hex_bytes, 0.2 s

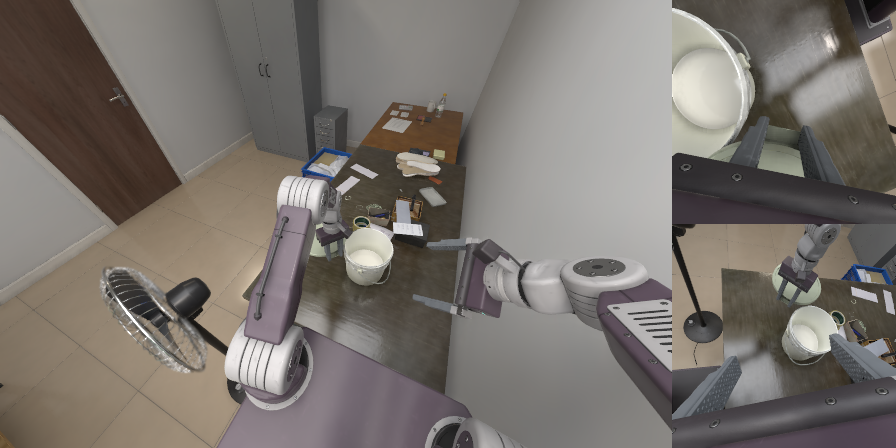R 201 430 260, -41 73 55, 36 -42 83, 110. L -6 722 513, 5 100 -8, -89 0 -46, 39. Camera 940, 0 73 68, 100 0 0

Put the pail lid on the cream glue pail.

8008008008008008000008E974F7987BF7F09B6FF5
